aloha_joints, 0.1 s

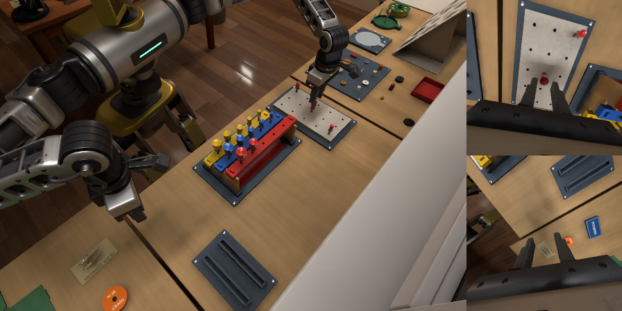R joints 103 74 -83 122 104 -105 -13, 340 -300 1023, 0 0 -100, 90 -44 0, 40. L joints 106 59 -117 95 97 -77 24, 462 335 893, 0 0 -100, -15 -99 0, 27. Torso joints 374. Base. Camera 635 -351 1527, -34 44 -83, 81 59 -2
[1.849, 1.035, -2.035, 1.650, 1.695, -1.336, 0.418, 0.25, 1.801, 1.286, -1.444, 2.134, 1.820, -1.828, -0.235, 0.36, 0.374, 0.000, 0.000, 0.000]

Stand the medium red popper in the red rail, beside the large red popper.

[1.825, 1.028, -2.051, 1.642, 1.685, -1.300, 0.418, 0.25, 1.799, 1.287, -1.444, 2.135, 1.818, -1.827, -0.236, 0.36, 0.375, 0.000, 0.000, 0.000]
